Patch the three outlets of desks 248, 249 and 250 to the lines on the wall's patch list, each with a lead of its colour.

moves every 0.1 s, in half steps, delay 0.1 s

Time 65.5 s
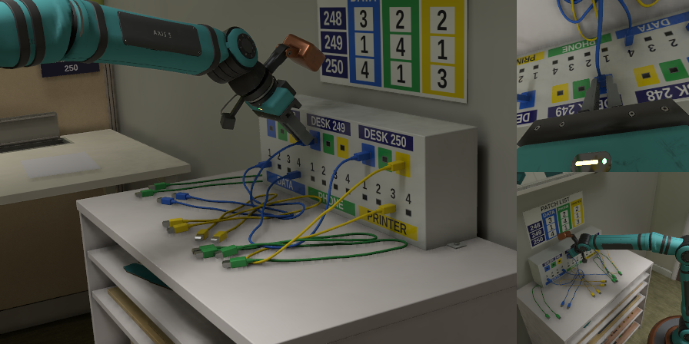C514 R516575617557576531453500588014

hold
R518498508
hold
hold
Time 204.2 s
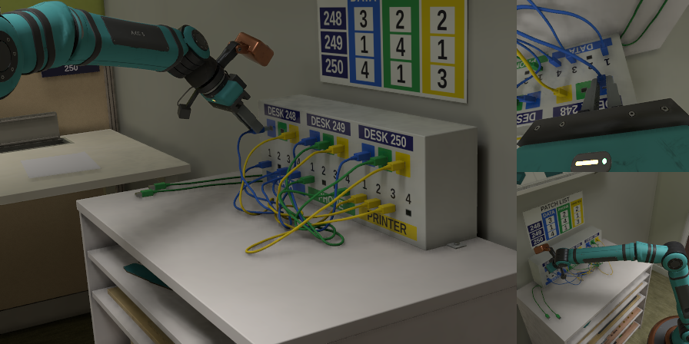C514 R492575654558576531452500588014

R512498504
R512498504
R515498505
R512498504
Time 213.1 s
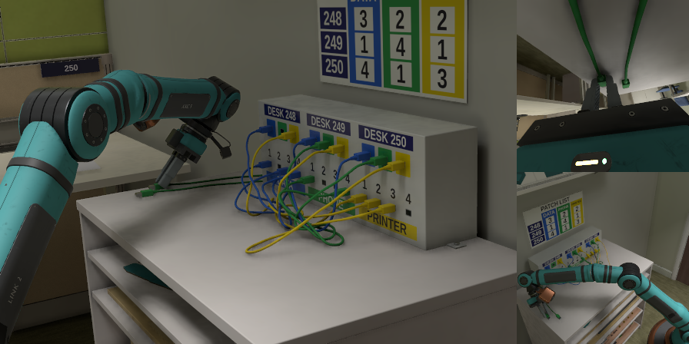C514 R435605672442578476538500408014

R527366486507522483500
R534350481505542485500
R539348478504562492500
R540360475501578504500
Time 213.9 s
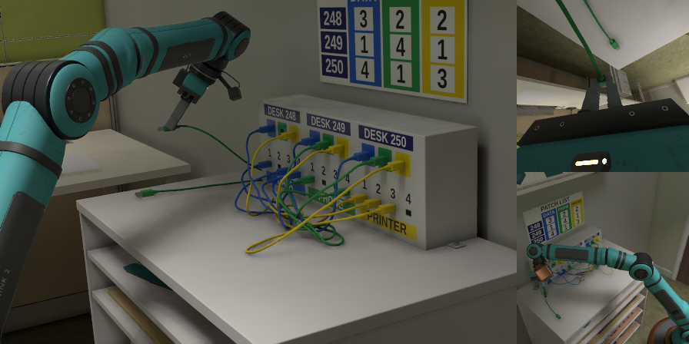C514 R445570667440579510484500401014

R549414465505596507500
R550422463503596503500
R554432461503596501500
R555442459502596499500
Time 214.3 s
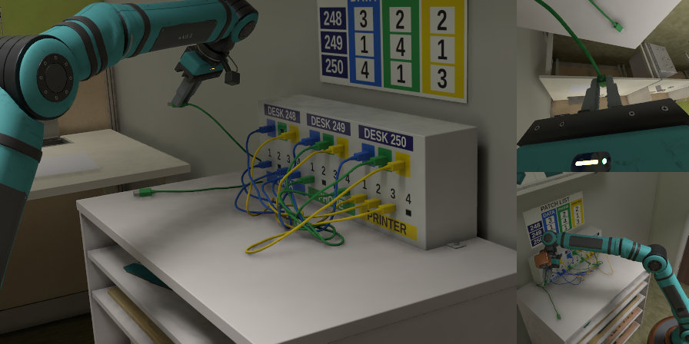C514 R452558663448576539440499420014

R559452457502596499500
R558462456501596497500
R560472455501596497500
R561484457501596497500
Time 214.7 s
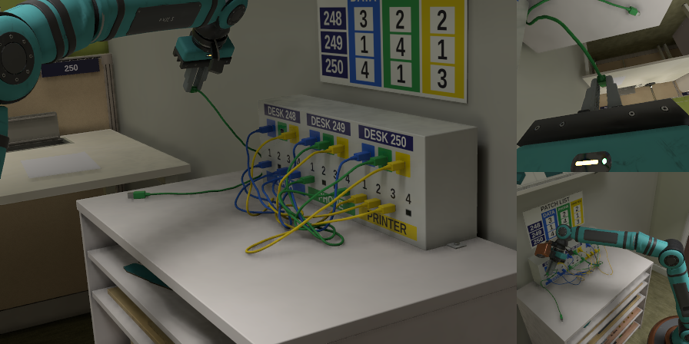C514 R461551657472576559409499459014

R561494457501596497500
R559504457501596497500
R559512457501596497500
R558520460501596496500
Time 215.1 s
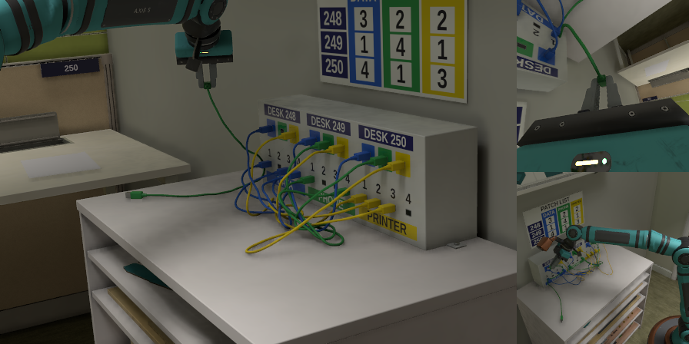C514 R470550651503576565400499507014

R559528462501596496500
R558536466501596496500
R559544468501596496500
R564560471501594496500
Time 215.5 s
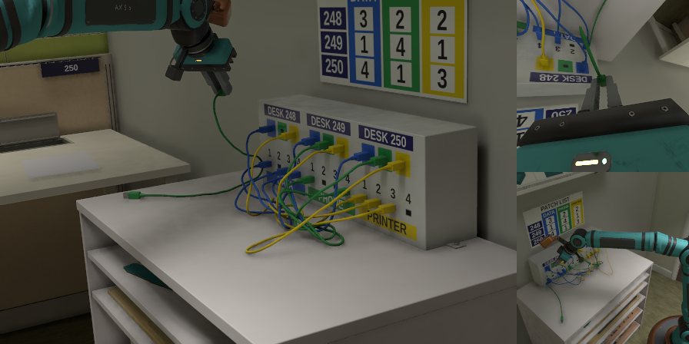C514 R479555645537576553419499559014

R571574474501588496500
R577586483499570496500
R578590493499548498500
R571578502499526498500
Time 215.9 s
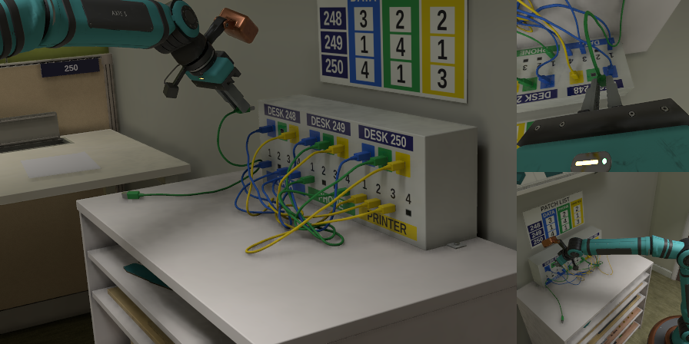C514 R489565642555576536446499584014

R558560507499512498500
R536534506
R518516504
R507504502
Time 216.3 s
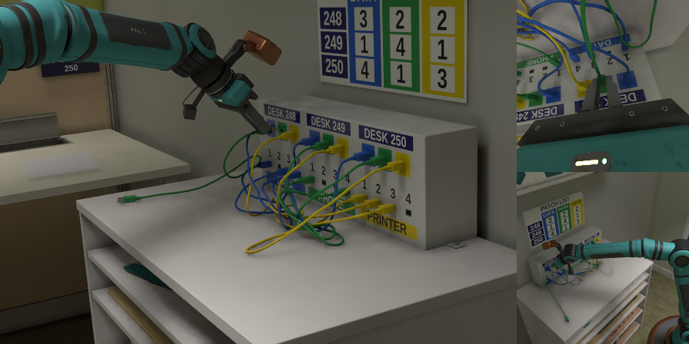C514 R497575643558575531452500588014

hold
hold
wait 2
R504498499
R507498502
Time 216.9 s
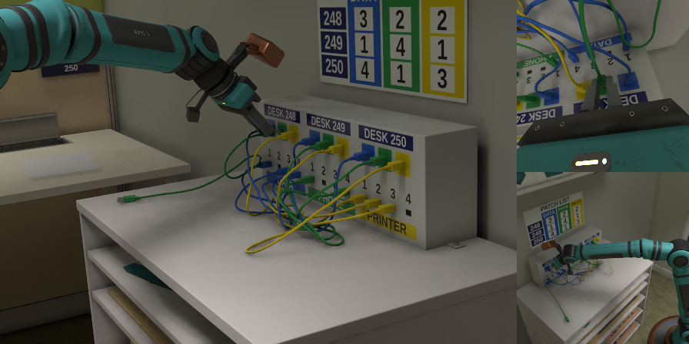C514 R498575643558575531452500588014

R510498503
R512498504
R512498504
R512496504
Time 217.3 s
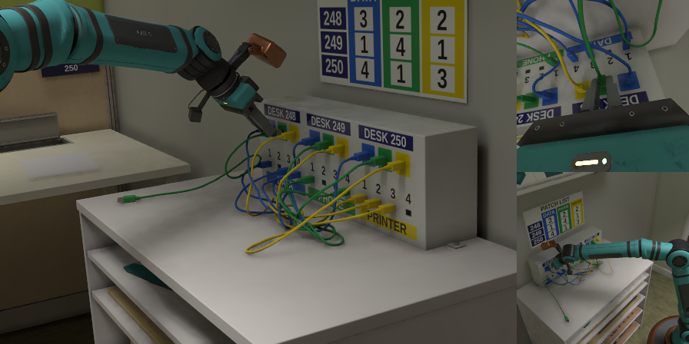C514 R499575644558575531452500588014

R510496503
hold
hold
hold
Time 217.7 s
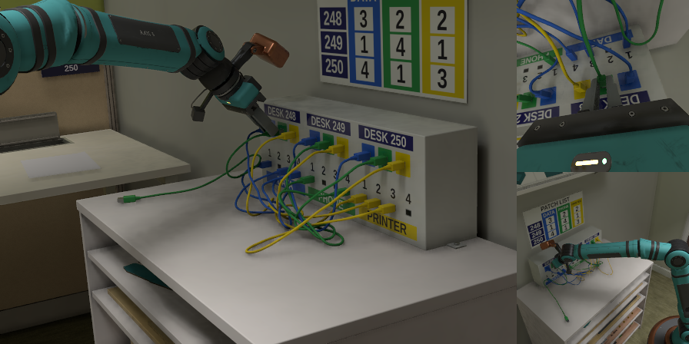C514 R500575645557576531453500588014

R510498503
R513498506503500497500
R517498507
R518498508502500495500
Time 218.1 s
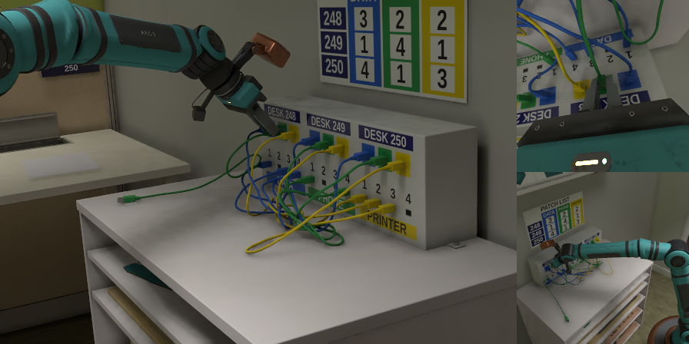C514 R501575645558576531453500588014

R517498507
R520498508
hold
hold
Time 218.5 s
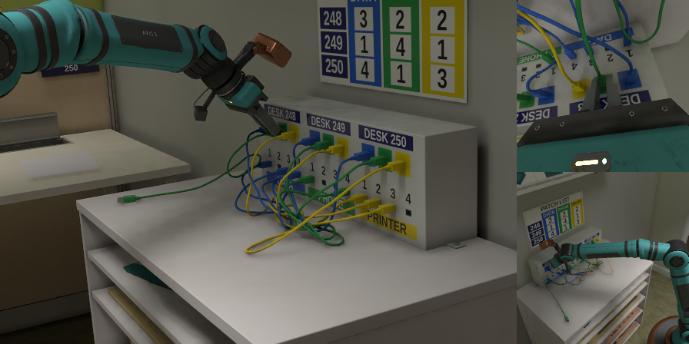C514 R501575645558576530453501588014

hold
hold
hold
R504498499
R497498497
